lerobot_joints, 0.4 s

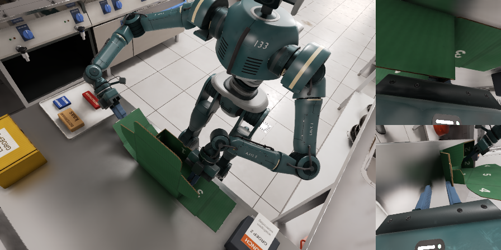R joints 55 55 -68 77 130 -67 1, 492 -216 68, -1 82 -57, -1 57 82, 36. L joints 39 36 -59 112 21 -83 62, 497 147 34, 57 1 -82, -2 100 0, 2. Torso joints 461. Base. Camera 798 280 806, -51 -33 -79, -67 73 13
{"right_j1.pos": 54.7, "right_j2.pos": 54.5, "right_j3.pos": -68.5, "right_j4.pos": 76.8, "right_j5.pos": 129.9, "right_j6.pos": -66.7, "right_j7.pos": 0.7, "right_grip.pos": 33, "left_j1.pos": 38.7, "left_j2.pos": 36.3, "left_j3.pos": -58.9, "left_j4.pos": 112.3, "left_j5.pos": 21.1, "left_j6.pos": -82.8, "left_j7.pos": 61.8, "left_grip.pos": 2, "t1.pos": 461.5, "forward.pos": 0.0, "left.pos": 0.0, "turn_left.pos": 0.0}

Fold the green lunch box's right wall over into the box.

{"right_j1.pos": 53.1, "right_j2.pos": 53.1, "right_j3.pos": -66.0, "right_j4.pos": 77.7, "right_j5.pos": 133.7, "right_j6.pos": -66.1, "right_j7.pos": 0.3, "right_grip.pos": 69, "left_j1.pos": 38.6, "left_j2.pos": 36.0, "left_j3.pos": -59.4, "left_j4.pos": 112.0, "left_j5.pos": 20.3, "left_j6.pos": -83.1, "left_j7.pos": 61.8, "left_grip.pos": 0, "t1.pos": 461.3, "forward.pos": -0.1, "left.pos": 0.1, "turn_left.pos": 0.0}
